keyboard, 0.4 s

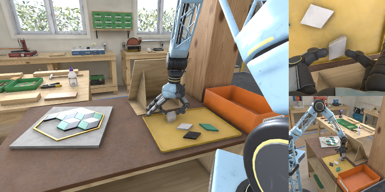R 147 411 726, 0 100 0, -100 0 -2, 45, tips 0 -36 158, 30 125 157, 0 32 161, -30 124 157. Base. Camera 1329, 0 39 92, 100 -1 0

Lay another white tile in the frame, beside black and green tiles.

> d1 f3 x10 thumb 0 3 0 middle 0 -2 0
